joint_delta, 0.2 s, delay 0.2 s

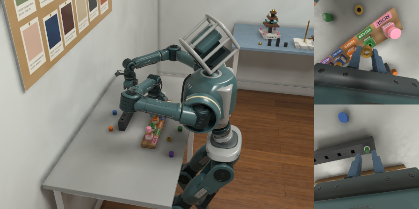R joints 86 45 -89 90 -92 89 46, 507 -234 115, -1 0 -100, 0 -100 0, 26. L joints 100 8 -98 111 -83 81 53, 315 -38 138, -1 1 -100, 74 67 0, 27. Torso joints 390. Base. Camera -51 1496 1208, 19 -82 -54, -98 -22 0

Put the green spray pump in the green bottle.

R493499496498491490499500 L487383486364502483837473 B500500500
